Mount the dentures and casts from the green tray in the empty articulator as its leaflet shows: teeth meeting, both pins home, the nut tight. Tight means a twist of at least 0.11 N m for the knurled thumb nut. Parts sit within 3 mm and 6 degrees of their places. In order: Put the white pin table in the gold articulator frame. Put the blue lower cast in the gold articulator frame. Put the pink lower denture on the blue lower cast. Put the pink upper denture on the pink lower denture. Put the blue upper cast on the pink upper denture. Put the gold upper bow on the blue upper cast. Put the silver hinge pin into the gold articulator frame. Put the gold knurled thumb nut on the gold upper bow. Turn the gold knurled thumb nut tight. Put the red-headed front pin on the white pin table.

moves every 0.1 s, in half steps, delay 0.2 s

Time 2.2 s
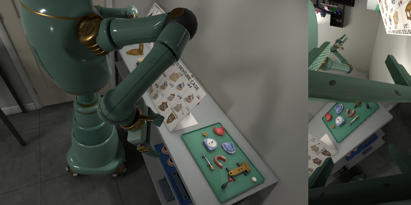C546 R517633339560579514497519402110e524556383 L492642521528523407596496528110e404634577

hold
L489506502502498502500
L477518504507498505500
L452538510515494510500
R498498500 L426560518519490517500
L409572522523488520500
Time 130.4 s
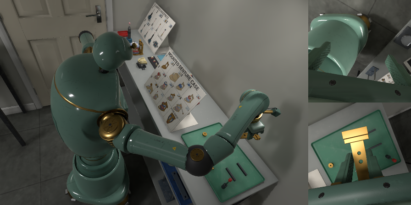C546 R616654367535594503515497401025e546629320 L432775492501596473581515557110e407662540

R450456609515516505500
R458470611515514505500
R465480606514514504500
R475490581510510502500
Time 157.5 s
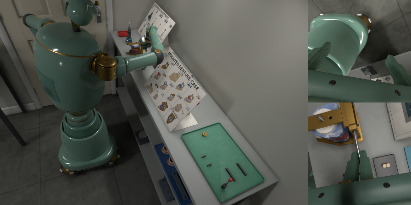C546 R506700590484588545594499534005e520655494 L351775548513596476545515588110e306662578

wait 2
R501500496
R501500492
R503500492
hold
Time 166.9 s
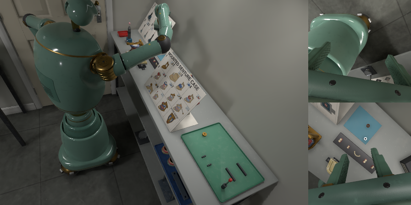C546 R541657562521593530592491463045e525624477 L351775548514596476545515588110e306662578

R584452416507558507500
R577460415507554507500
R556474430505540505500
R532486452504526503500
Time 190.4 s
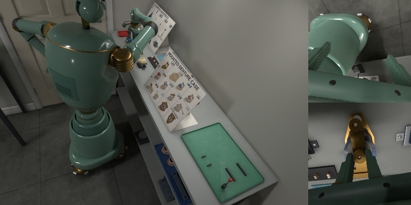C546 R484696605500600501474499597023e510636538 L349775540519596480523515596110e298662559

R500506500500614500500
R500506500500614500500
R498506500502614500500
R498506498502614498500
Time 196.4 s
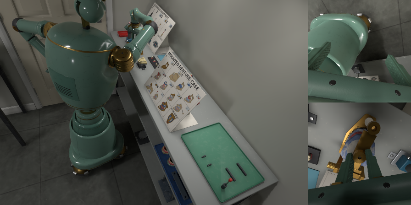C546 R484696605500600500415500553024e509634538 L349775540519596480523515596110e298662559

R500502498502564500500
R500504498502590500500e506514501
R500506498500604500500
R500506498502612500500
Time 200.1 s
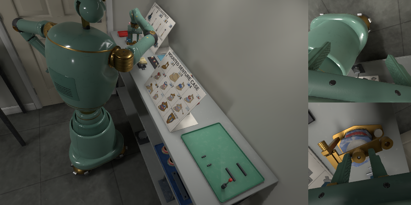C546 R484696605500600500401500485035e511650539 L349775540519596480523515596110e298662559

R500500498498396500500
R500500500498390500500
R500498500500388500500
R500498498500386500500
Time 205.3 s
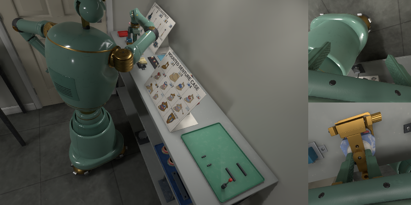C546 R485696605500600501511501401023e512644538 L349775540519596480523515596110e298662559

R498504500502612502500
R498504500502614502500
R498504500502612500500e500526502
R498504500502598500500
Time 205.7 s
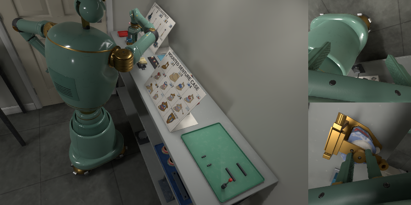C546 R485696605500600501433500425023e512647538 L349775540519596480523515596110e298662559

R498504500502580502500
R498504500500548502500
R498504500500518500500
hold
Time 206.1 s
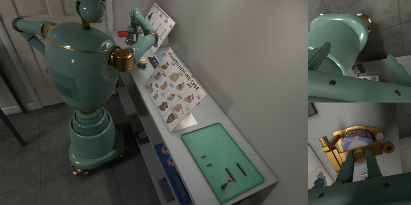C546 R485696605500600501402500482023e512650539 L349775540519596480523515596110e298662559

hold
R498498500500500502512
R498494500500494500500
R500494500500468500500
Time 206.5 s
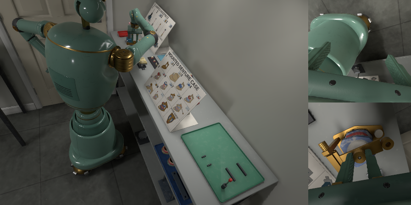C546 R485696605500600501401500486023e512650539 L349775540519596480523515596110e298662559

R500496498500436500500
R500498498500410500500
R500500500498394500500
R500500500498390500500
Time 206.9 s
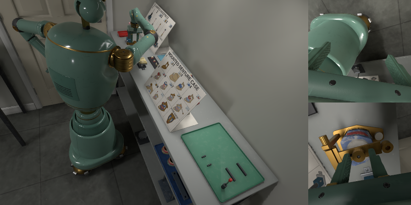C546 R484695605500600501411500455035e512648539 L349775540519596480523515596110e298662559

R500500498498388500500
R500500498498386500500
R500498498500388500500
R500498498500388500500
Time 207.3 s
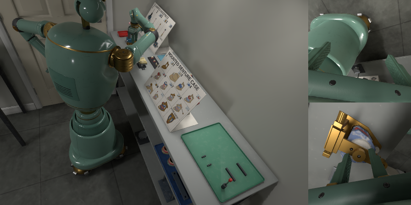C546 R484696605500600500472500404035e512644539 L349775540519596480523515596110e298662559

R500498498498388500500
R500500500498388500500
R500500500500388500500
R500500498500386500500
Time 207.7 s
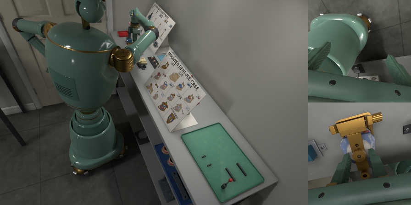C546 R484696604500600500552500415035e512641538 L349775540519596480523515596110e298662559

R500498498498388500500e498494500
R502498498498388500500
R500500500498388502500
R500500500498386502500
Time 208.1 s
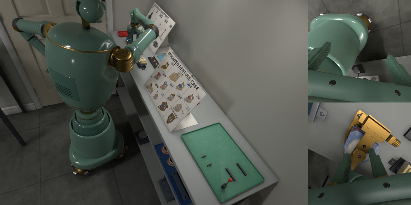C546 R484696604500600501596500471035e512640538 L349775540519596480523515596110e298662559

R500498500500388500500
R500498498500388500500
R500500498498388500500
R500500500498388500500
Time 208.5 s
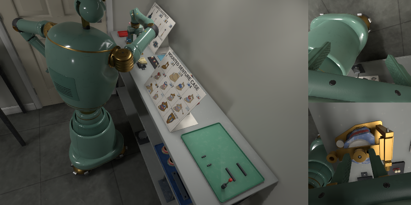C546 R484696605500600501580500560035e511637538 L349775540519596480523515596110e298662559

R500500500500386500500
R500498498498386502500
R502498498498388500500
R500498500498388500500
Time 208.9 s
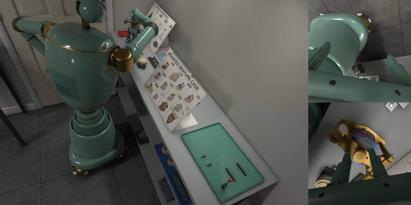C546 R484696605500600501508499600035e511635538 L349775540519596480523515596110e298662559

R500500500498390500500
R500500498498402502500
R500498498500420502465
R500498500500452500500
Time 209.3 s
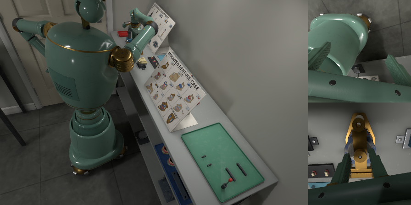C546 R484696605500600500434500575035e510634538 L349775540519596480523515596110e298662559

hold
hold
R500500498
hold
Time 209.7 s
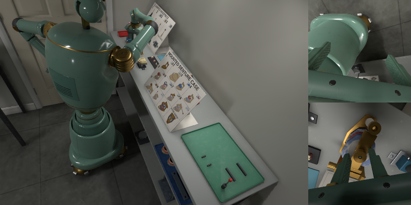C546 R484695605500600500415500552033e510633538 L349775540519596480523515596110e298662559

R500500498500506500500
R500502498500532500500
R500502498500562500500
R500504498502586500500e506514501
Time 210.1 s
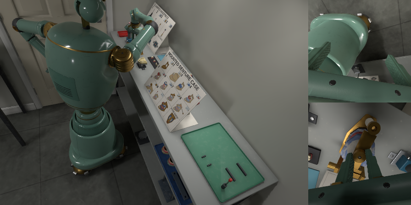C546 R484695605500600501417500556024e510633538 L349775540519596480523515596110e298662559

R500506498502600500500
R500506498502608500500
R500506498500608500500
R500506500500608500500
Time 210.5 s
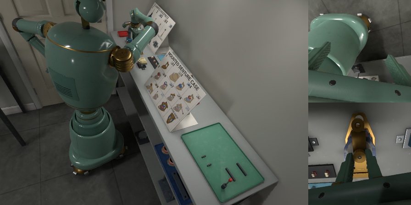C546 R484696605500600501467499595024e511635538 L349775540519596480523515596110e298662559

R500506498502610500500
R500506498502610500500
R500506498502610500500
R500506498500608500500
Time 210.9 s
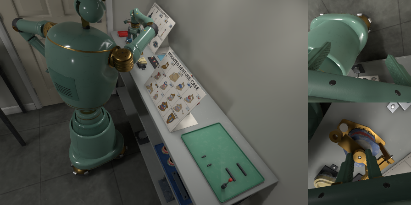C546 R484696605500600501545499589024e511637538 L349775540519596480523515596110e298662559

R500506498500608500500
R500506498500610500500
R500506498500608498500
R500506498500596498500
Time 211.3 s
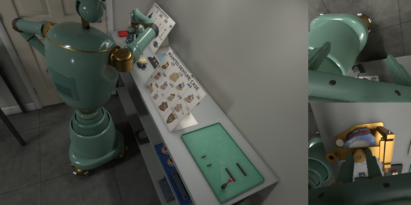C546 R485696605499600501595500530024e512638538 L349775540519596480523515596110e298662559

R498504500500580500500e499516504
R498504498500558500500
R498504498500540500500
R498504498500536500500
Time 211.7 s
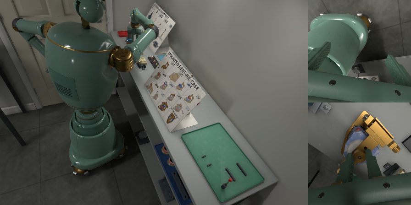C546 R485696605500600501596500471024e512640538 L349775540519596480523515596110e298662559

R498504498500540500500
R498504498500540500500
R498504498500540500500
R498504500500542500500
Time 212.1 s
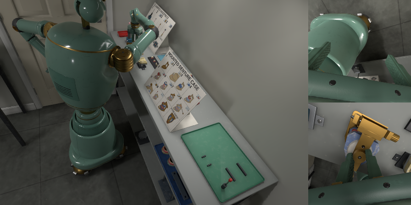C546 R485696605500600501581500441024e512641538 L349775540519596480523515596110e298662559

R498504500500542500500
R498504498500540500500
R498504498500540500500
R498504498500542500500
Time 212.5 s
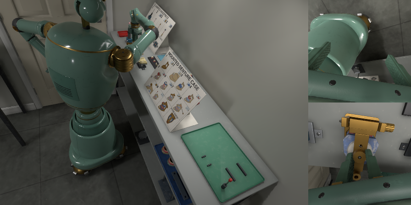C546 R485696605500600501560500420024e512642538 L349775540519596480523515596110e298662559

R498504500500542500500
R498504500500540502500
R498504500500540500500
R498504498500530500500
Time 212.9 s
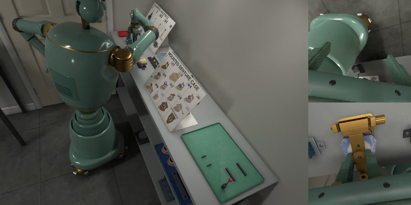C546 R485696605500600500534500406024e512643538 L349775540519596480523515596110e298662559

R498504498500520500500
R500500500500500500500
hold
hold
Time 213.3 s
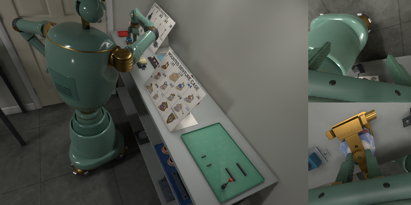C546 R485696605500600500516500401024e512643538 L349775540519596480523515596110e298662559

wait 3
R500502498
R500504498
R500506500500508500500
R500506500500516500500
R498506500500520500500
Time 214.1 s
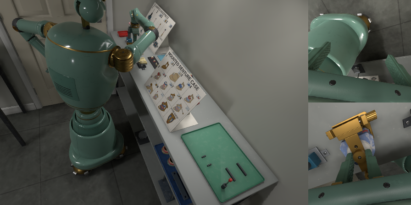C546 R485696605500600500519500402024e512643538 L349775540519596480523515596110e298662559

R500506500500520500500
R500506500500514500500
hold
hold
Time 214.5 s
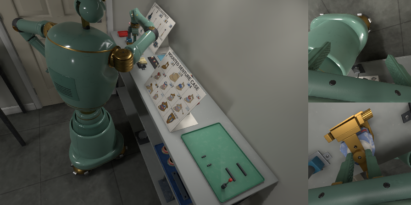C546 R485696605501600500506500400024e512643538 L349775540519596480523515596110e298662559

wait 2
R500502500500502500513
hold
R500500500
hold
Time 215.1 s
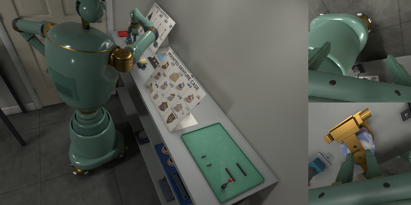C546 R485696605501600500505500400037e512644539 L349775540519596480523515596110e298662559

hold
hold
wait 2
R500484498
R500468498
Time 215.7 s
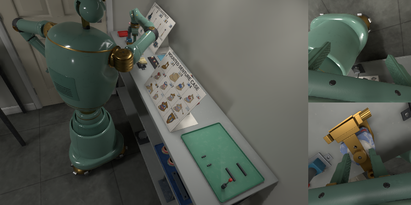C546 R485696605501600500504500400037e512644538 L349775540519596480523515596110e298662559

R505446497502500498500
R513426492504502499500
R529406486511502498500
R542398480519504497497
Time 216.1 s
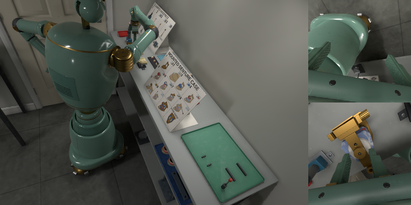C546 R485688604501600502504502400037e513637537 L349775540519596480523515596110e298662559

R552396478527504496500
R557398475529504495500
R566404468527504494500
R573414461523506494500
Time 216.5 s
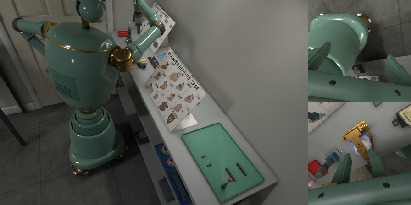C546 R495666600504598517502517402034e524626526 L349775540519596480523515596110e298662559

R585428453515506494500
R591442448507506495500
R597456441501506494500
R599470437497508493500
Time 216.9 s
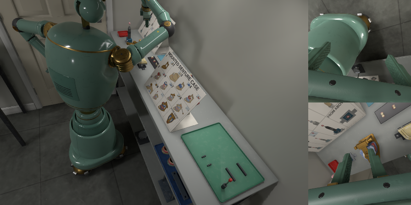C546 R511649591509594532499532405034e535620510 L349775540519596480523515596110e298662559

R597480437495508493500
R590488442493506493500
R568494456495504495500
R543498471496504497500
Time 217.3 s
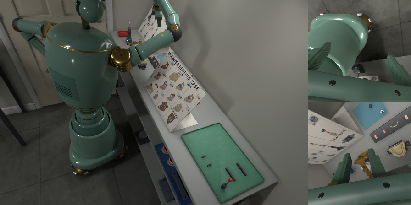C546 R531643578515594531496532405034e542618496 L349775540519596480523515596110e298662559

R521500485
hold
hold
hold
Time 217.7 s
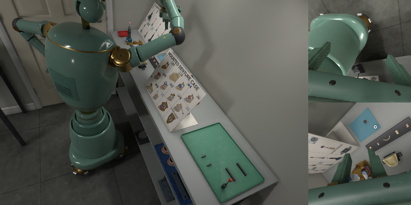C546 R539643572517594529495530405034e543619492 L349775540519596480523515596110e298662559

hold
hold
B498497494
B494491485
B489485474
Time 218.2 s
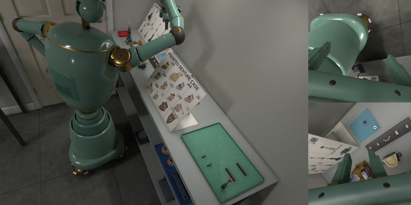C546 R539643572517594528494530405034e544618491 L349775540519596480523515596110e299662559

B484479463
B479474453
B475469445
B472465438
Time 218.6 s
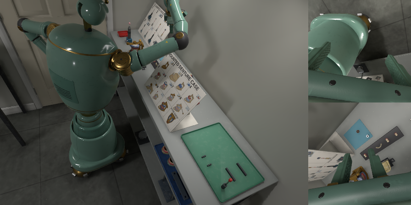C546 R551643552520594527486529405034e549618468 L358775538517596478532515594110e312662561

B470462432
B468460428
B467459426
B466458425
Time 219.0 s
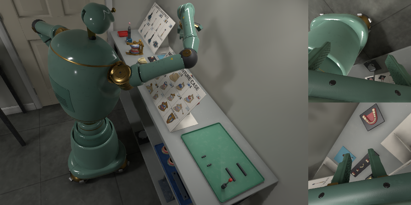C546 R570643506524594522468530410034e552619422 L378775528512596476549515586110e338662560

B467459427
B468461430
B471464435
B474467441
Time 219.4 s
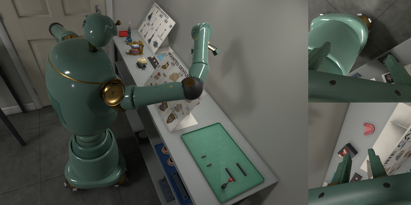C546 R581643450528594517450530419034e544619372 L398775513507596474566515573110e366662553

B478471449
B482476458
B486481468
B491487478
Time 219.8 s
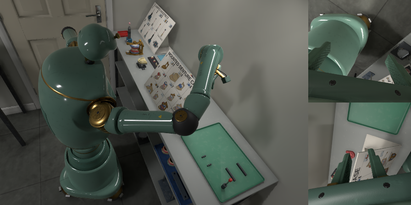C546 R580643406531594512437530428034e533619338 L410775499502596473577515561110e384662544

B496494490
hold
hold
hold
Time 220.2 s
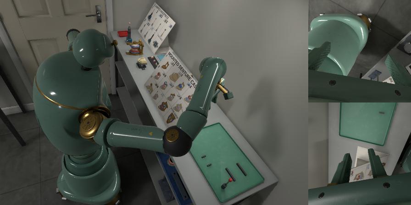C546 R578643392532594510433530432034e529619330 L414775494501596473581515557110e388662542

hold
hold
hold
hold
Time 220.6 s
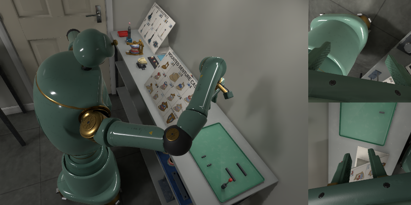C546 R578643393532594510433530432034e529619330 L414775494501596473581515557110e388662542

hold
R505508485
R511518467498502502500
R524534441494504501500
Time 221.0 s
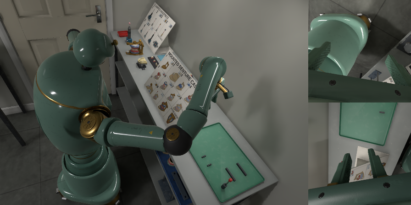C546 R579643393532594510433530432034e529619329 L414775494501596473581515557110e388662542

R533546420492506501500
R538554405492506499500
R541556399494506497500
R541556397495508495500
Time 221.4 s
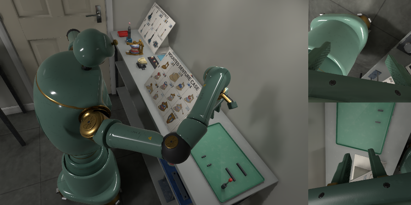C546 R584651379531595505431526433034e527624321 L414775494501596473581515557110e388662542

R541558397495508495500
R541560399490508500500
R539562399484510510500
R534566400479512517500
